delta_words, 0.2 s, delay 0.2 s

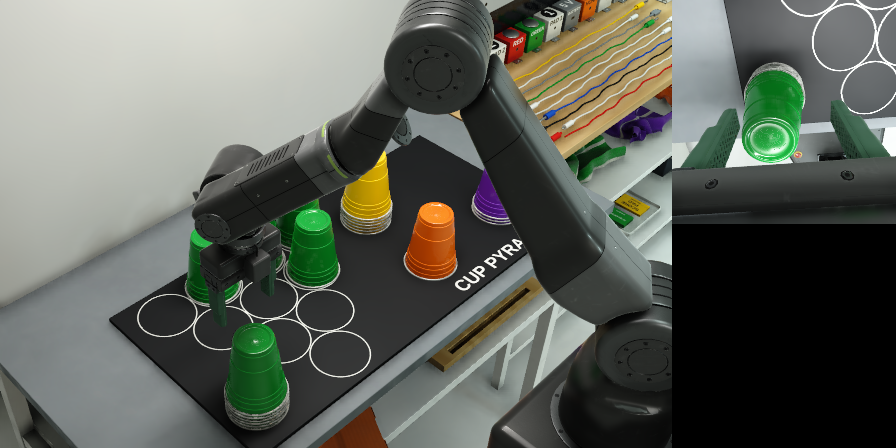R -112 949 935, 0 100 0, 71 0 70, 79. Base. Camera 1143, 1 65 76, 100 -2 0

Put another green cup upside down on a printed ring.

R right 14 up 1 near 42 tipaway 0
